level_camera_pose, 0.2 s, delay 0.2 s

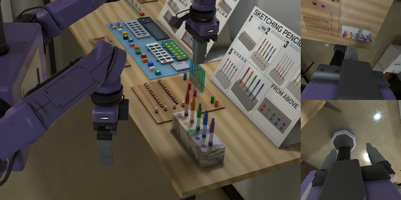R -80 707 866, 0 100 0, -2 0 -100, 94. L 147 680 1210, 0 100 0, 39 0 -92, 0. Base. Camera 953, 1 56 83, 100 -2 0
R480677466500600500498500400094 L537670553500600500539500408000 B500500500

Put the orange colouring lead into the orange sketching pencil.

L537683553500600500539500408001
